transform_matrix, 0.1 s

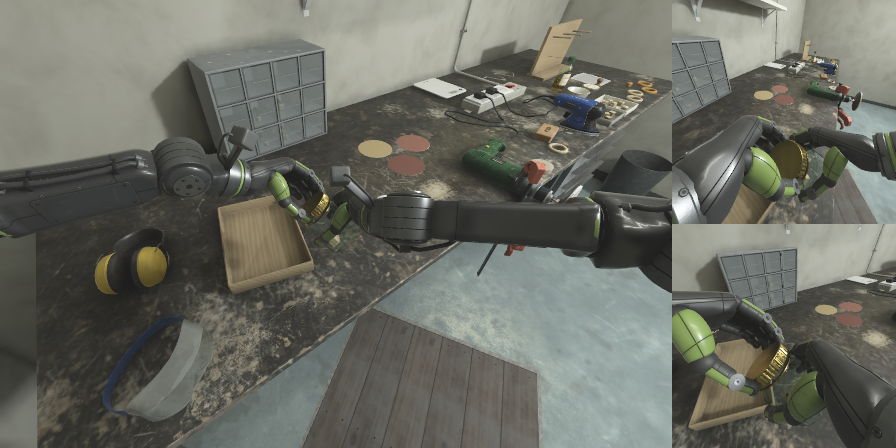R 503 97 156, 2 64 -77, 100 -1 2, 65, tips 16 7 124, 21 87 125, 4 87 125, -13 88 122, -28 89 108. L 505 120 207, -1 -67 -75, -99 8 -6, 59, tips 17 -9 125, 21 -83 125, 4 -84 126, -12 -78 122, -27 -80 109. Camera 104 14 562, 70 11 -70, 15 -99 0
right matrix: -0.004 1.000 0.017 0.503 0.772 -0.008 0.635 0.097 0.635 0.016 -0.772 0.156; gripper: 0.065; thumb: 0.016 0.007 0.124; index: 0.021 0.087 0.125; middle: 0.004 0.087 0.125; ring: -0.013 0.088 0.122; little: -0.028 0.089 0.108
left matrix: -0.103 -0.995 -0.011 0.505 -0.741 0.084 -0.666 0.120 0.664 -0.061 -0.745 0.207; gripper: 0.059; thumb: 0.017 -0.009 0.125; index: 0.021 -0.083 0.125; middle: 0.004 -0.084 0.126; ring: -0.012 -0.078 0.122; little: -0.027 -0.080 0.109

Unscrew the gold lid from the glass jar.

right matrix: 0.006 0.997 0.079 0.504 0.769 -0.055 0.637 0.095 0.639 0.057 -0.767 0.158; gripper: 0.050; thumb: 0.016 0.035 0.122; index: 0.020 0.072 0.124; middle: 0.004 0.081 0.124; ring: -0.013 0.085 0.122; little: -0.027 0.085 0.110
left matrix: 0.269 -0.963 -0.010 0.507 -0.730 -0.197 -0.654 0.123 0.628 0.183 -0.756 0.205; gripper: 0.044; thumb: 0.012 -0.042 0.119; index: 0.020 -0.067 0.123; middle: 0.004 -0.071 0.123; ring: -0.012 -0.073 0.121
